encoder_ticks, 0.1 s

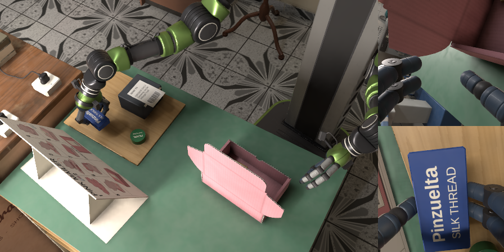R joints 18 45 51 7 -55 157, 759 -448 887, 0 -14 -99, -100 0 0, 44, tips 0 -30 145, 12 32 147, -12 32 147. L joints 19 -13 129 31 -97 -10, 513 232 950, 90 -24 -37, -44 -32 -84, 40, tips 0 29 145, 12 -28 147, -12 -28 147. Torso joints 610. Base. Camera 1075 354 1989, -38 -40 -83, -68 73 -4
2251,2559,2628,2124,1418,3838,44,0,-30,145,12,32,147,-12,32,147,2263,1897,3515,2395,943,1934,40,0,29,145,12,-28,147,-12,-28,147,610,0,0,2048

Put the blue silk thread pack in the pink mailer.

2224,2483,2826,2150,1290,3807,30,0,-18,142,12,20,145,-12,21,145,2263,1898,3515,2395,943,1934,40,0,29,146,12,-28,147,-12,-27,147,610,0,0,2048
